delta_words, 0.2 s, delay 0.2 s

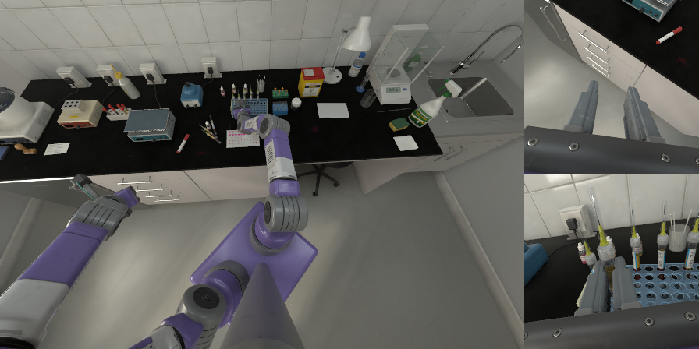R -134 780 824, -20 14 97, 98 0 21, 11. L -442 538 170, -44 74 50, 83 13 55, 34. Camera 900, 0 91 41, 100 0 0

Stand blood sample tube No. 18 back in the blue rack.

R down 16 near 1 tipaway 0 close 11 L right 0
